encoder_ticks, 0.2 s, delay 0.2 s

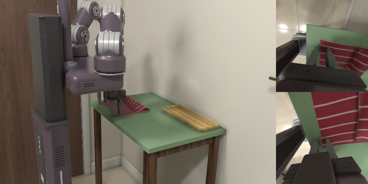R joints -58 49 34 96 3 0 -31, 230 85 19, 0 0 -100, 100 -7 0, 28. L joints 30 41 49 109 0 -19 -124, 244 295 20, 0 0 -100, 100 -7 0, 28. Torso joints 802. Base. Camera -473 -1275 597, 50 81 -29, 85 -52 2
1386,2609,2435,3140,2083,2053,1697,28,2388,2513,2601,3288,2051,1835,634,28,802,0,0,2048

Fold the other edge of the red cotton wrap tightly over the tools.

1389,2642,2419,3125,2075,2051,1703,28,2395,2539,2605,3265,2054,1826,627,28,802,0,0,2048
